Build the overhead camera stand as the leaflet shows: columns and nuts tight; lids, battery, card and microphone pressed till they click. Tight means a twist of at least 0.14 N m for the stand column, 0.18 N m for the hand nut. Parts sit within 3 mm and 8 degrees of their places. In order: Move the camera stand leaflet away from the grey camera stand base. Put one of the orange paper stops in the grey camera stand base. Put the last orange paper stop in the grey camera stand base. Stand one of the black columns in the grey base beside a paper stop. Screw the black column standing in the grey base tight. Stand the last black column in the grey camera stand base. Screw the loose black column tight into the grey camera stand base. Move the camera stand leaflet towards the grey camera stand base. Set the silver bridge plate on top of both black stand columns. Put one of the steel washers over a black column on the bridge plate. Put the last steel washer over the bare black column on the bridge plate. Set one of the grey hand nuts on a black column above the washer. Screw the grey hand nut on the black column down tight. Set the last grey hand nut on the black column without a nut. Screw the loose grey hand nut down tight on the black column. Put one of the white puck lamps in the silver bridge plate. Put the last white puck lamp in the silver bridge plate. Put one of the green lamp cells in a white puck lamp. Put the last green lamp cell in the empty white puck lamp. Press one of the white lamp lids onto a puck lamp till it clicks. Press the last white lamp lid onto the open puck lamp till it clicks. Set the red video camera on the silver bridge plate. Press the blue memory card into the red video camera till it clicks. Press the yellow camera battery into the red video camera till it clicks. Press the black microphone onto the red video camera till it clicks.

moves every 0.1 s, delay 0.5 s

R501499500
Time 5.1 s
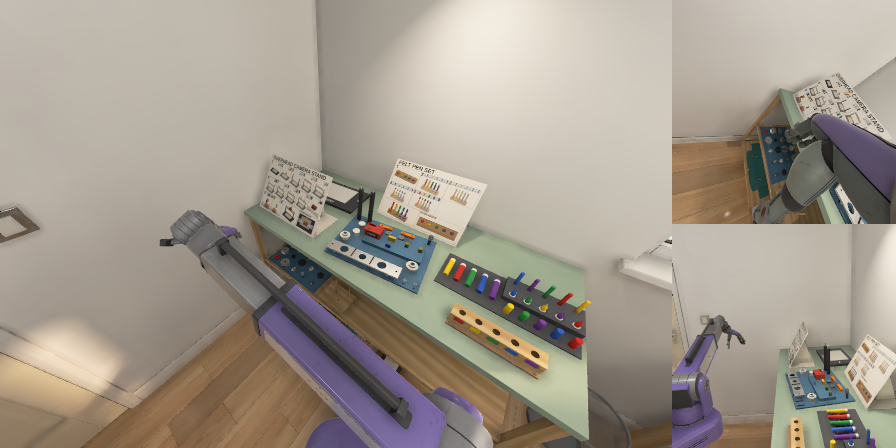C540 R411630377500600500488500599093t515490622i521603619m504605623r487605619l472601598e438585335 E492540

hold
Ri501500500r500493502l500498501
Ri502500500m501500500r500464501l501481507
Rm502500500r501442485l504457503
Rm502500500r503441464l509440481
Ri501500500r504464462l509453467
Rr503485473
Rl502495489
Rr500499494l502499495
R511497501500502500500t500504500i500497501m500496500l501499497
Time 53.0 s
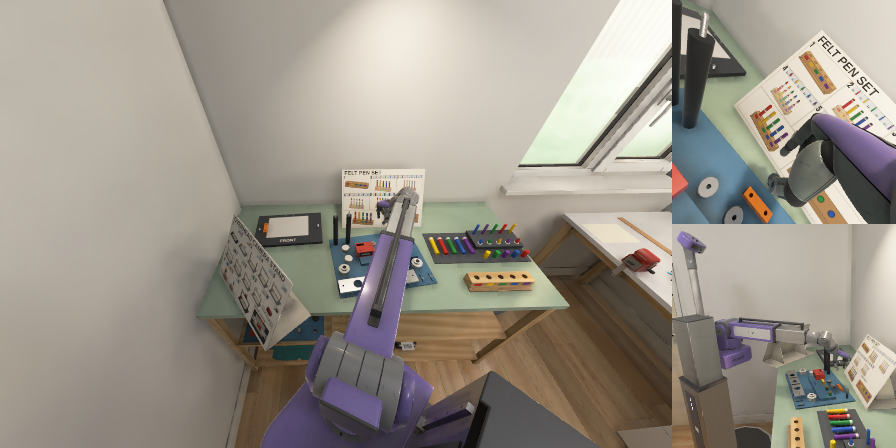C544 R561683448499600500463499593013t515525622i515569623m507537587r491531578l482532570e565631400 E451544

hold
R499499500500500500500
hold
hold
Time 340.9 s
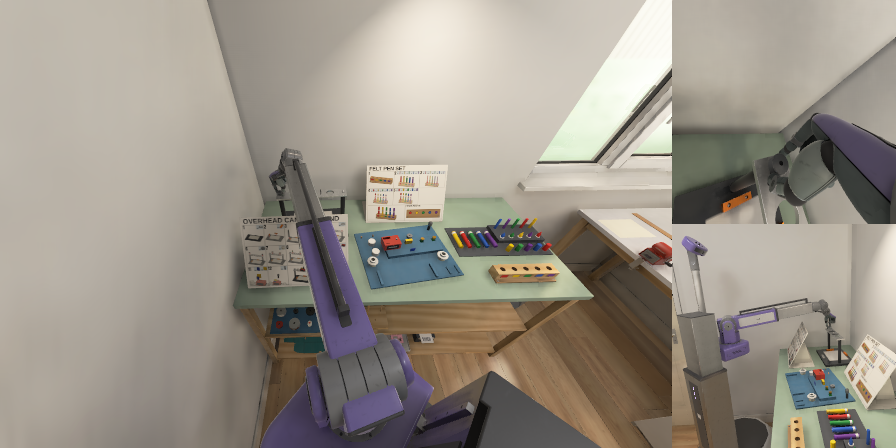C544 R433654468500600500425500566011t515525622i515567623m507535581r492530573l482531564e463607428 E451544

Rt503511499i498489498
Rt510514498i493486497
Rt510513498i492486496
Rt512509499i493489497
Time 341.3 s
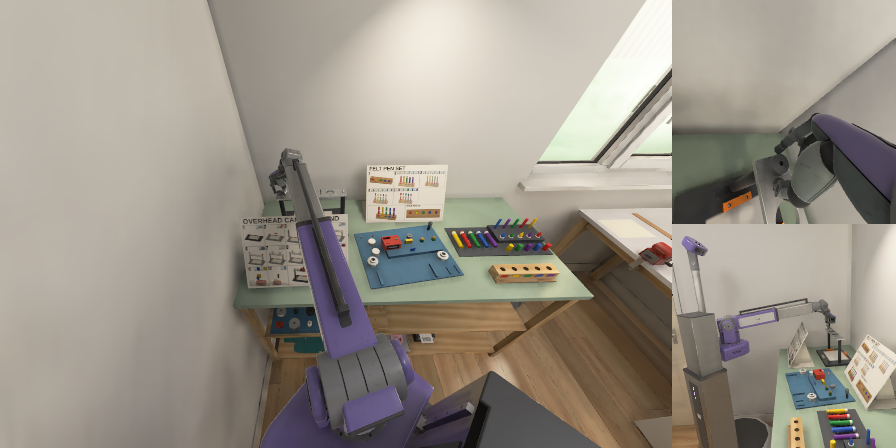C544 R433655468500600500425500566010t503526622i528566623m507535581r492530573l482531564e463607428 E451544

Rt512509498
Rt513509497i493489496
Rt513510496
Rt514511496i493488496
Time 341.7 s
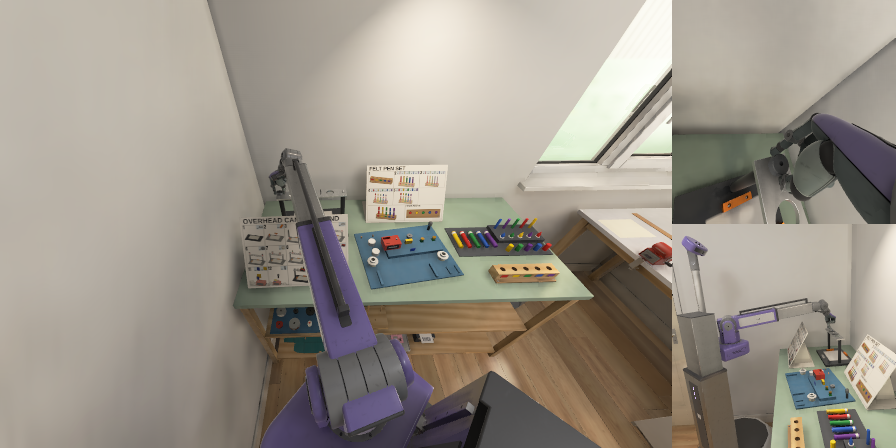C544 R433654468500600500425500566000t501534621i530559622m507535581r492530573l482531564e463607428 E451544

Ri493487496
Rt512514495
Rt511515494i497485496
Ri499485496
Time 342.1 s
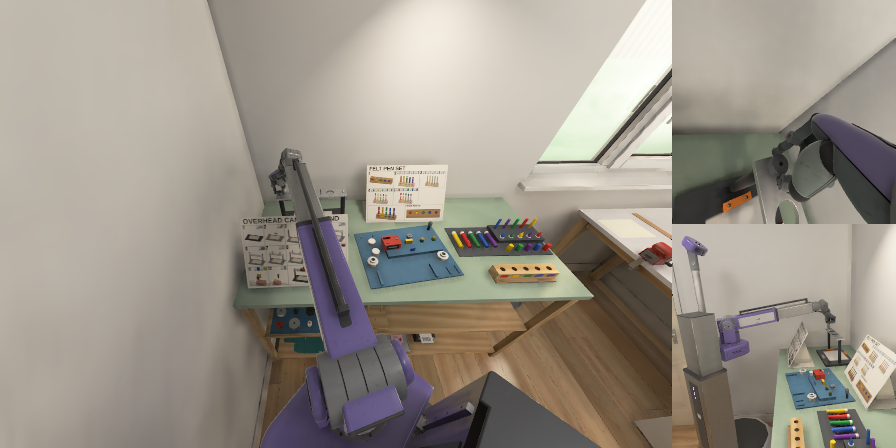C544 R433654468500600500425500566002t504531622i526561623m507535581r492530573l482531564e463606428 E451544

Rt503498500i498502500
Rt501495500i499505500
Rt498496500i501504500
Rt493498500i507502500
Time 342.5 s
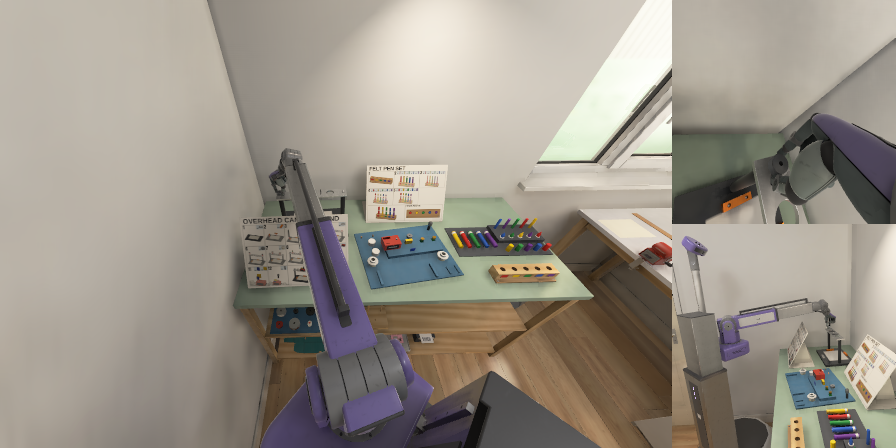C544 R433654468500600500425500566007t512528622i518565623m507535581r492530573l482531564e463606428 E451544

Rt487503500i513497500
Rt485507500i514493500
Rt489508499i509492499
Rt499510499i501491498
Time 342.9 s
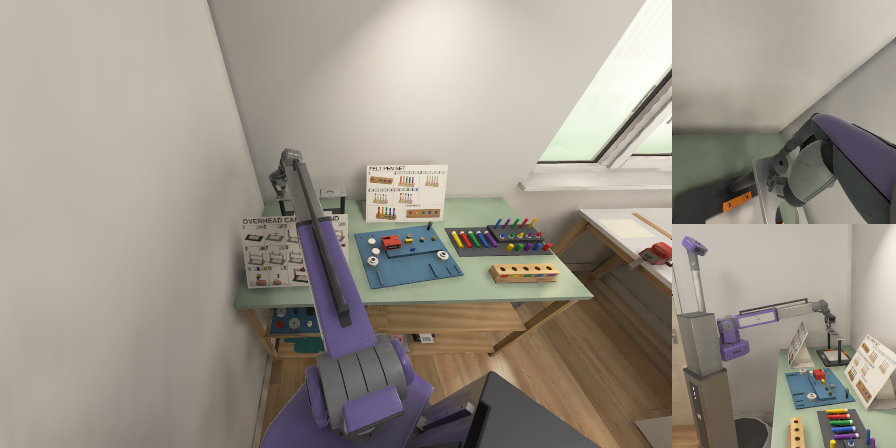C544 R433655468500600500425500566012t516524622i516568623m507535581r492530573l482531564e463607428 E451544

Rt507513498i494488497
Rt511514497i492486496
Rt512509499i493489497
hold
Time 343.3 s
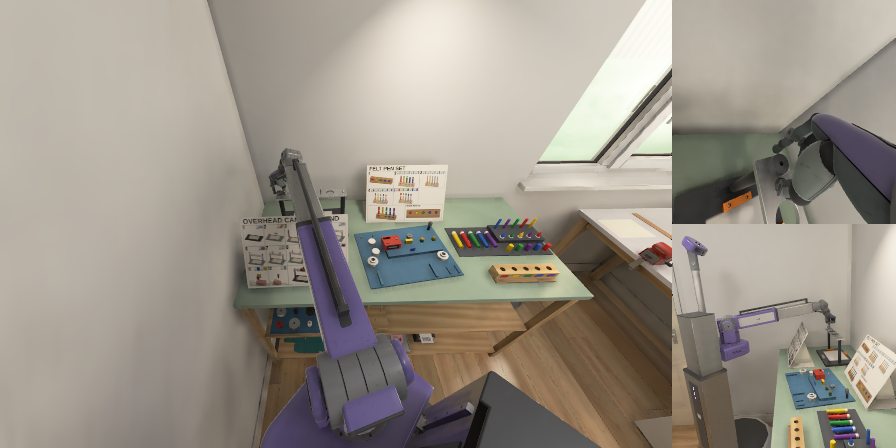C544 R433655468500600500425500566007t501528622i530564623m507535581r492530573l482531564e463607428 E451544

Rt512509498i493489497
Rt513510496
Rt513510496i493488496
Rt514512495i494487495
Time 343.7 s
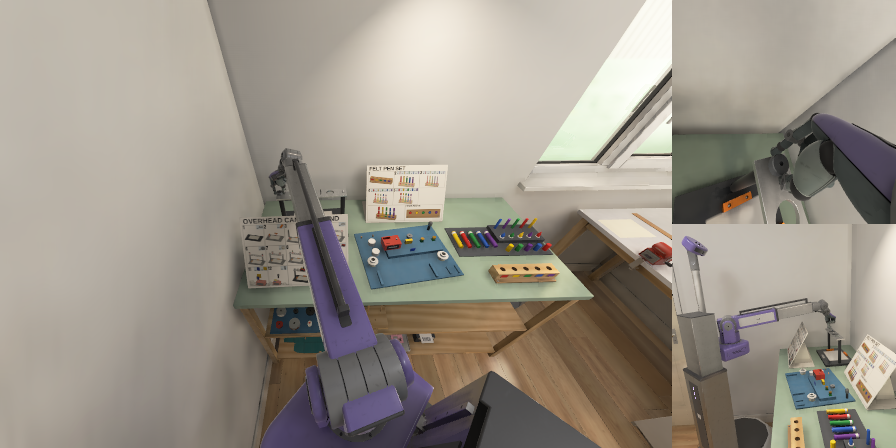C544 R433655468500600500425500566000t501534621i529559622m507535581r492530573l482531564e463607428 E451544

Rt513513495i494487496
Rt512515495
Ri497485496
Rt503499500i497501500
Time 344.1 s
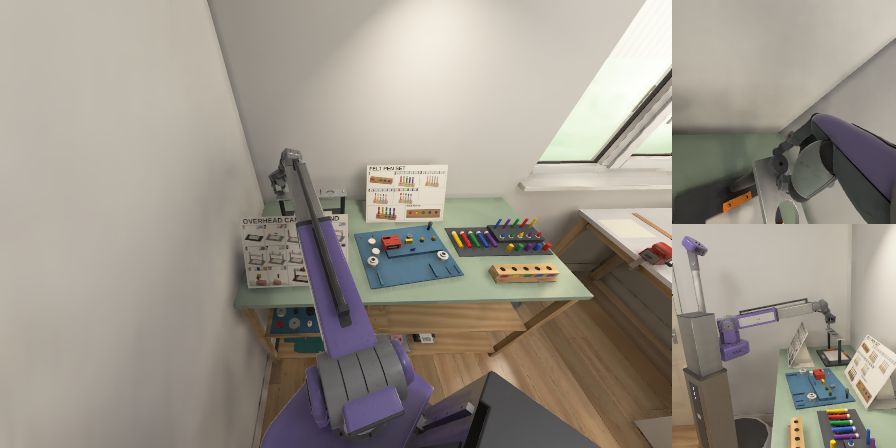C544 R433654468500600500425500566003t505531622i526562623m507535581r492530573l482531564e463606428 E451544

Rt501496500i498504500
Rt500495499i500504500
Rt496497499i505502499
Rt489501500i511499500
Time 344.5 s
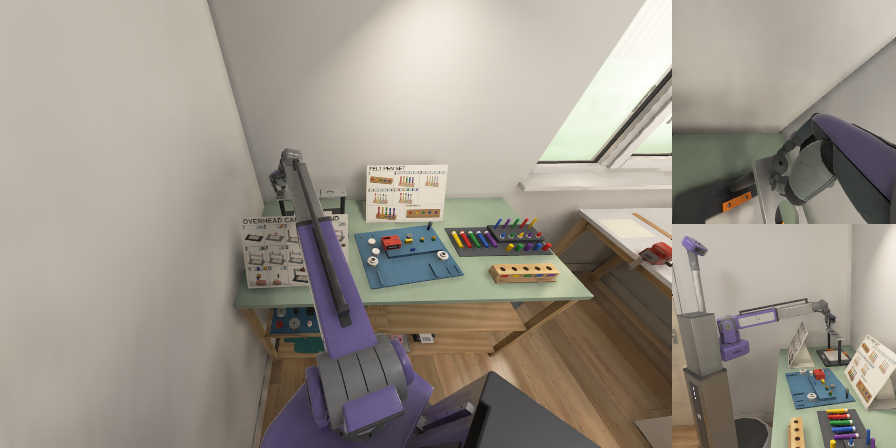C544 R433654468500600500425500566008t514528622i518565623m507535581r492530573l482531564e463607428 E451544

Rt485506500i514495500
Rt486508500i512493500
Rt495509499i505492499
Rt505511499i497489498
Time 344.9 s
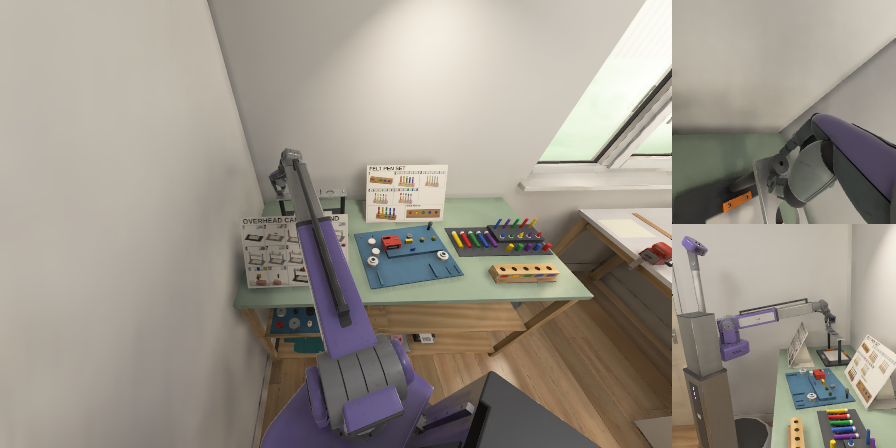C544 R433655468500600500425500566014t515523622i516569623m507535581r492530573l482531564e463607428 E451544

Rt511514498i492486496
Rt512509499
Ri493489497
Rt512509498
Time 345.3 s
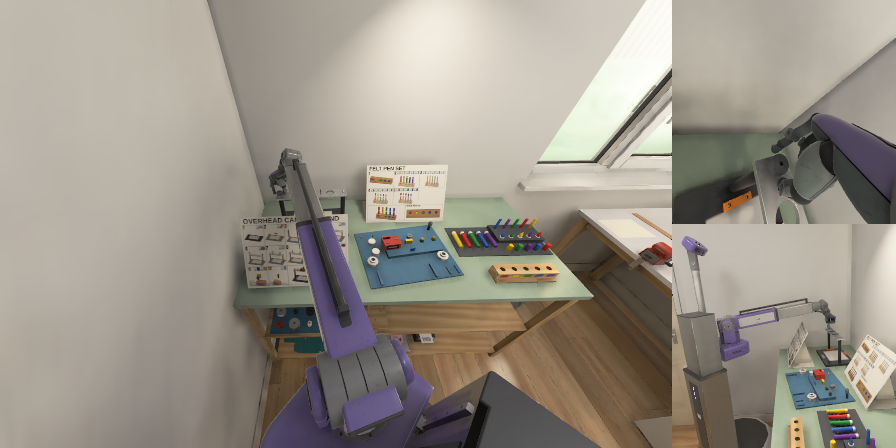C544 R433655468500600500425500566005t499529622i532563623m507535581r492530573l482531564e463607428 E451544

Rt513509497i493489496
Rt513510496i493489496
R501500499t514511496i493488496
Rt513513495i493487496
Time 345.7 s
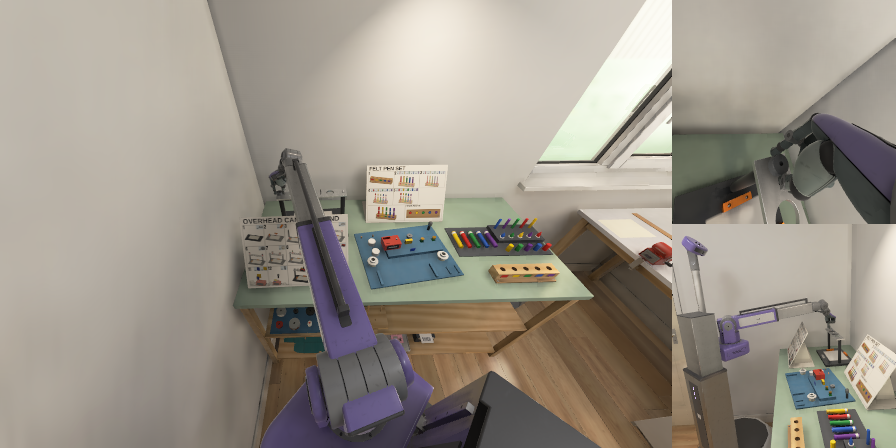C544 R433654468500600500425500566000t502533622i529559622m507535581r492530573l482531564e463607428 E451544

Rt512514495
Rt511515495i497485496
Rt504499500i497500500
Rt502497500i498503500
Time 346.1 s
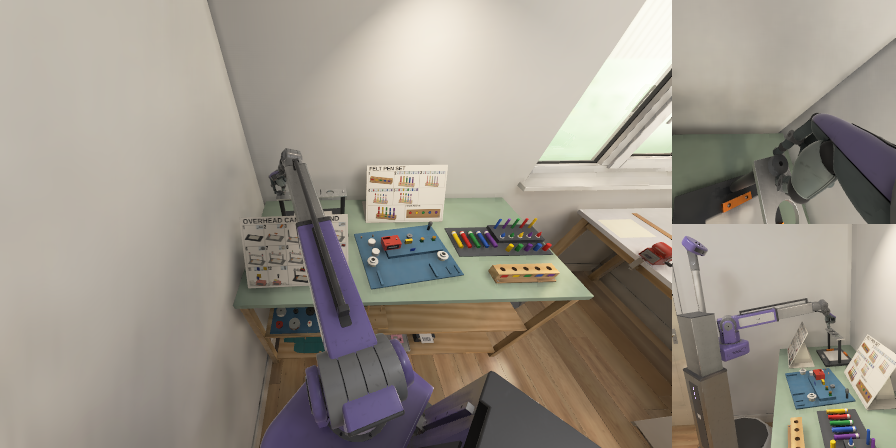C544 R433654468500600500425500566004t506530622i525562623m507535581r492530573l482531564e463606428 E451544

Rt501495500i499504500
Rt498497500i502503500
Rt491499499i508500499
Rt486504499i514496499
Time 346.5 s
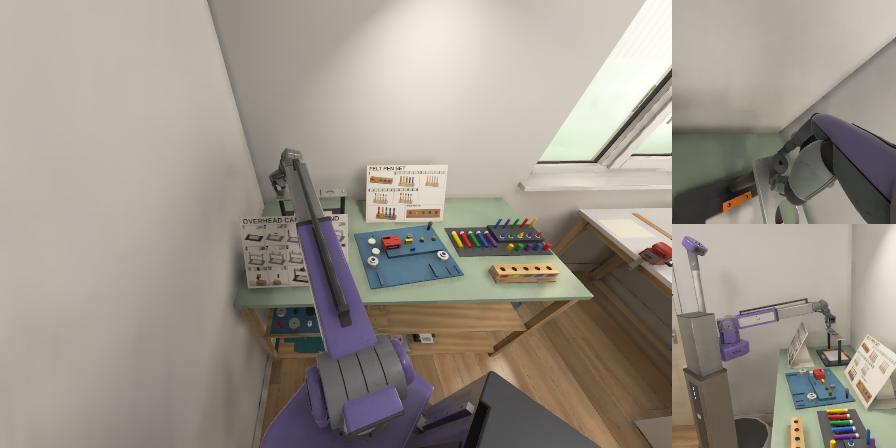C544 R433655468500600500425500566008t515528622i517565623m507535581r492530573l482531564e463607428 E451544

Rt485507500i514493500
Rt492508500i508493500
Rt501510500i499490499
Rt509513498i493487497
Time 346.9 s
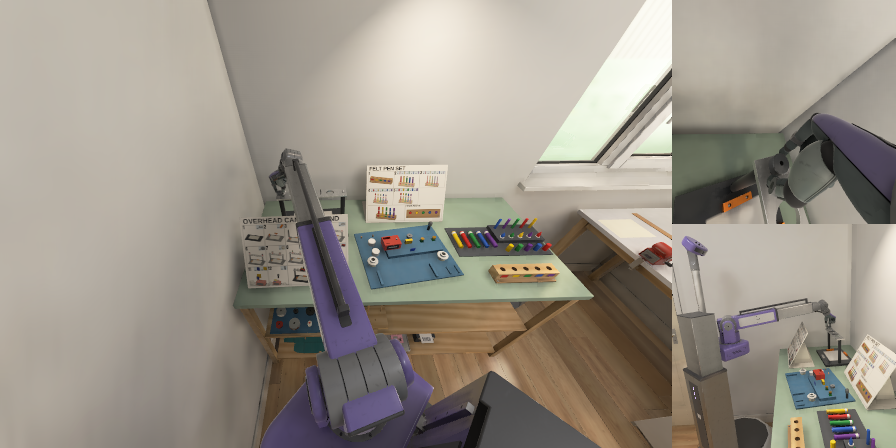C544 R433655468500600500425500566014t514523622i517569623m507535581r492530573l482531564e463607428 E451544

Rt511514497i492486496
Rt512509499i494489497
Rt512508498i494489497
Rt513509498i493489497
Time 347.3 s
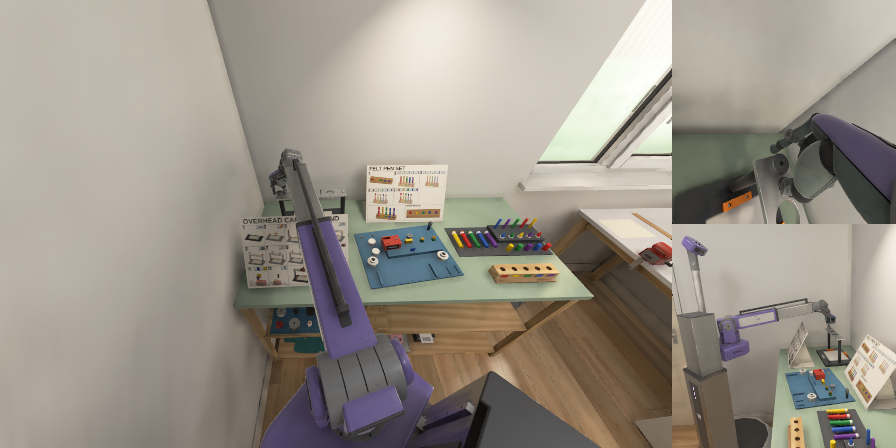C544 R433655468500600500425500566003t499531622i532562622m507535581r492530573l482531564e463607428 E451544

Rt513510496i492489496
Rt513511496i492489496
Rt513512495i493488496
Rt513514495i495486496
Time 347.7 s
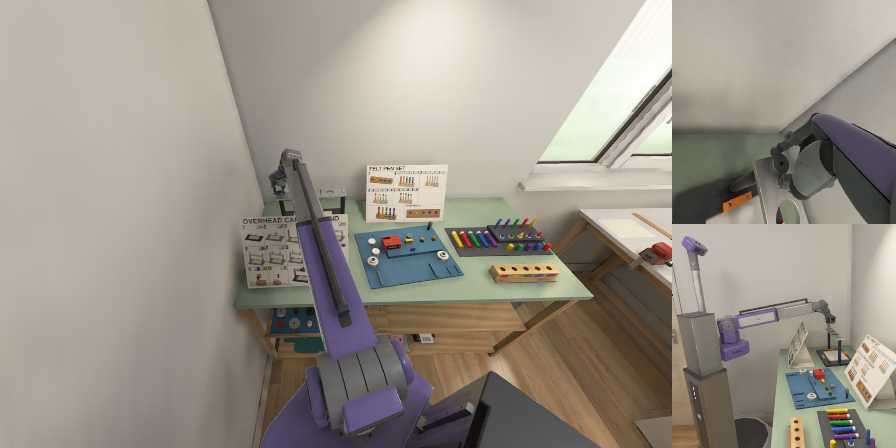C544 R433655468500600500425500566000t502533622i529559622m507535581r492530573l482531564e463607428 E451544

Ri496485496
hold
Rt503498499i498501499
Rt501495499i500505500
